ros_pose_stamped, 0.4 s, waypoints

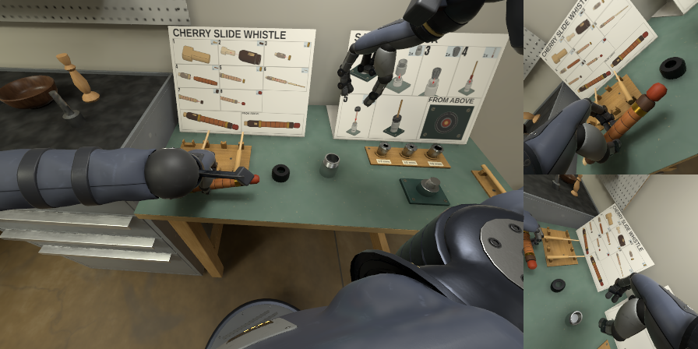R 376 -376 1107, -2 -4 -100, 99 15 -2, 36, tips 15 22 125, 23 72 125, 6 73 125, -10 40 66, -21 40 59. L 445 -51 915, 10 6 -99, -89 44 -6, 20, tips 15 -29 124, 24 -64 125, 7 -64 125, -10 -43 56, -22 -42 51. Base. Camera 118 -34 1336, 55 -28 -79, -45 -89 0
right_pose: {position: {x: 0.3757, y: -0.3763, z: 1.1072}, orientation: {x: 0.653, y: 0.757, z: -0.021, w: 0.006}}
right_gripper: {position: 0.0356}
right_thumb: {thumb_x: 0.0151, thumb_y: 0.0216, thumb_z: 0.1246}
right_index: {index_x: 0.0234, index_y: 0.0719, index_z: 0.1250}
right_middle: {middle_x: 0.0060, middle_y: 0.0726, middle_z: 0.1252}
right_ring: {ring_x: -0.0102, ring_y: 0.0400, ring_z: 0.0662}
right_little: {little_x: -0.0212, little_y: 0.0395, little_z: 0.0590}
left_pose: {position: {x: 0.4452, y: -0.0512, z: 0.9155}, orientation: {x: -0.528, y: 0.847, z: 0.000, w: 0.058}}
left_gripper: {position: 0.0200}
left_thumb: {thumb_x: 0.0152, thumb_y: -0.0294, thumb_z: 0.1243}
left_index: {index_x: 0.0236, index_y: -0.0645, index_z: 0.1245}
left_middle: {middle_x: 0.0068, middle_y: -0.0644, middle_z: 0.1253}
left_ring: {ring_x: -0.0099, ring_y: -0.0431, ring_z: 0.0562}
left_little: {little_x: -0.0218, little_y: -0.0416, little_z: 0.0512}
base: {forward: 0.0000, left: 0.0000, turn_left: 0.000}

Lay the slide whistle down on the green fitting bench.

right_pose: {position: {x: 0.3754, y: -0.3755, z: 1.1072}, orientation: {x: 0.652, y: 0.758, z: -0.022, w: 0.006}}
right_gripper: {position: 0.0350}
right_thumb: {thumb_x: 0.0152, thumb_y: 0.0215, thumb_z: 0.1246}
right_index: {index_x: 0.0234, index_y: 0.0720, index_z: 0.1250}
right_middle: {middle_x: 0.0068, middle_y: 0.0720, middle_z: 0.1251}
right_ring: {ring_x: -0.0103, ring_y: 0.0408, ring_z: 0.0661}
right_little: {little_x: -0.0216, little_y: 0.0395, little_z: 0.0583}
left_pose: {position: {x: 0.4469, y: -0.0521, z: 0.8895}, orientation: {x: -0.492, y: 0.858, z: 0.073, w: 0.129}}
left_gripper: {position: 0.0059}
left_thumb: {thumb_x: 0.0160, thumb_y: -0.0396, thumb_z: 0.1218}
left_index: {index_x: 0.0225, index_y: -0.0600, index_z: 0.1232}
left_middle: {middle_x: 0.0065, middle_y: -0.0594, middle_z: 0.1233}
left_ring: {ring_x: -0.0100, ring_y: -0.0433, ring_z: 0.0561}
left_little: {little_x: -0.0211, little_y: -0.0408, little_z: 0.0519}
